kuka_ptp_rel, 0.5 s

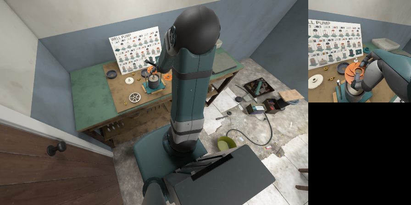R joints 15 18 130 -15 45, 569 -103 203, 39 33 -86, 65 -76 0, 15, tips 17 25 107, 18 66 108, 7 44 67. Torso joints 692. Base. Head -24 60. Camera 1 145 797, 46 -21 -86, -41 -91 0

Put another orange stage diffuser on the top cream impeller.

PTP_REL {A1 0.39, A2 8.58, A3 0.51, A4 -9.73, A5 1.42}
GRIP(0.5)
